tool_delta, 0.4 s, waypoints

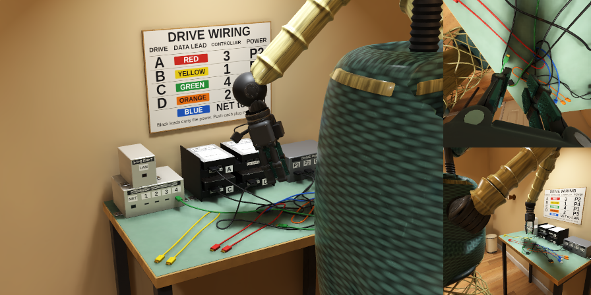R 129 485 1296, 29 95 -7, 25 0 97, 33. Base. Camera 619, -1 30 95, 100 3 0

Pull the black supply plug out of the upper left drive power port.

R598524452518516573503 B500500500
